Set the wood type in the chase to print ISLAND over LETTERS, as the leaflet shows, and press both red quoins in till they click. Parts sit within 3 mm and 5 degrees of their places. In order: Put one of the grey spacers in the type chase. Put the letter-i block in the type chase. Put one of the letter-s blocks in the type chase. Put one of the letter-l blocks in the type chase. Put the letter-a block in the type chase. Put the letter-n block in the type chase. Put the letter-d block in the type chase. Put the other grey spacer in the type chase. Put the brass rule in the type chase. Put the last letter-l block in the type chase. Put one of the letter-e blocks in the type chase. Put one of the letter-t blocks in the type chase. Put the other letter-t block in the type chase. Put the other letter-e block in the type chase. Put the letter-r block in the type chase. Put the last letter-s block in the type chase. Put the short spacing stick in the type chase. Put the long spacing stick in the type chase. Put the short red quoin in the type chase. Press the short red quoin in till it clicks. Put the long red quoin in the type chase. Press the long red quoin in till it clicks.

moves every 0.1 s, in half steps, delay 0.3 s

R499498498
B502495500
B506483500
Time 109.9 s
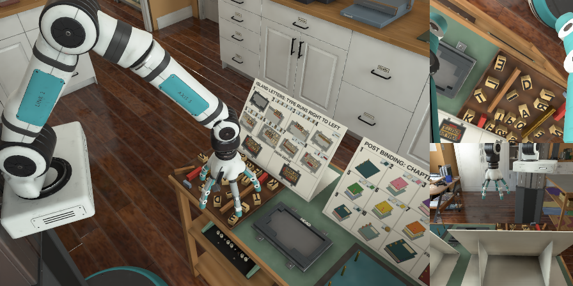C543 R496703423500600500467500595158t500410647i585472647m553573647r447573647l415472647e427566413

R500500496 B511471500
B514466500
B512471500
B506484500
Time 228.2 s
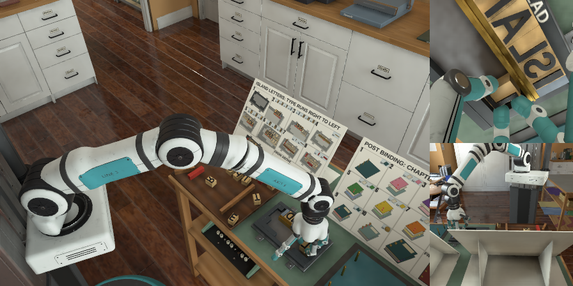C543 R556750404500600501567501426021t500481647i604466637m511515646r490515647l391464633e471631399

hold
Rt500502499i502499498m500499500r500499500
Rt500499500i501500500m500499500r500499500
Rm500501500r499500500
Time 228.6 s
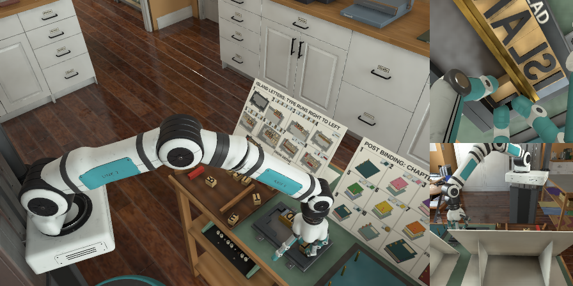C543 R556751404500600501567500426021t500481647i604466637m511515646r490515646l391464633e471632399

Rt500499500m501501500r499501500
Rt500499500i500500501
Rt500499500i500499500m501501500r499502500
Rt500497500i499500501m502502500r498503500
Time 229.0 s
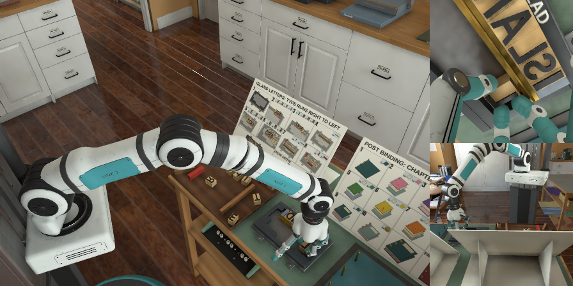C543 R556751404500600501567500426023t500480647i604466637m511516646r489515647l391464633e471632399

Ri499500500
Rm502502500
Ri501500499m502502500
R499498498497502499500m502502500
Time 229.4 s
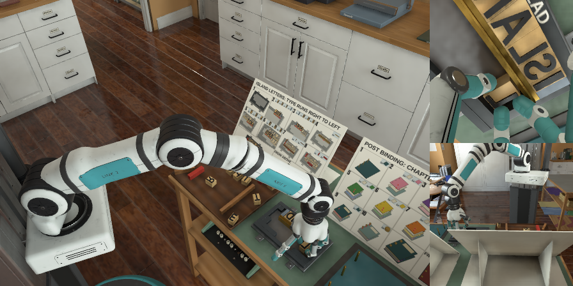C543 R556751404500600501567500426027t500477647i604466637m512517646r488517647l391464633e471632399

R499498498497504497500i504499497
R497498499496504495500m502502501
R499496498496502495500
R505496496497500497500m501501501
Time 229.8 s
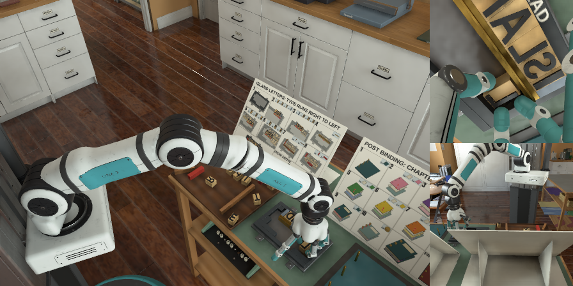C543 R556751404500600500567500425030t500476647i601467639m513518646r487518647l391464633e471632399

R509498491497500499500
R512500488
R512500488
R508500490i504499497m501500500
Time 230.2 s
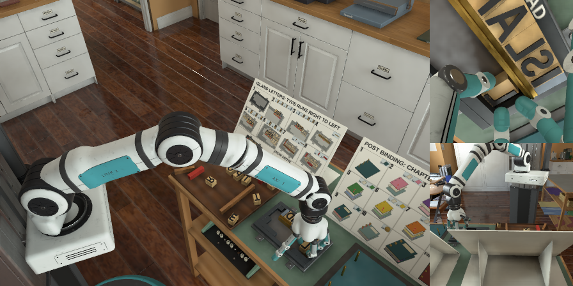C543 R557751403503600497565496424031t500476647i602467639m514519646r487518647l391464633e471631400

R505498491i505498496m499499500r499501500l499500499
R502498495r499502500
hold
hold
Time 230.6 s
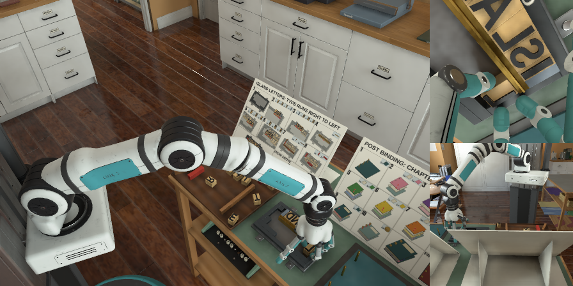C543 R560751401503600496565495424031t500476647i603467638m515519646r487518646l391464633e472633399

R496496502
R494492505i501500499
R494478505i503499498l496499497
R491466504i505499496
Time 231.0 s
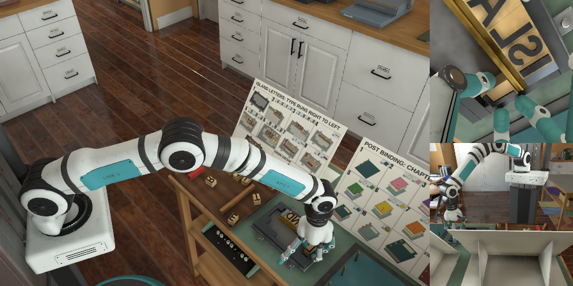C543 R560751400503600496565495424031t500476647i606465635m514519646r486520646l393465634e472634399

R484468507500498500500m500501500l496499496
R472476515500496500500i505499496l497499497
R452482526500494500500i503499497
R433486537501492502500
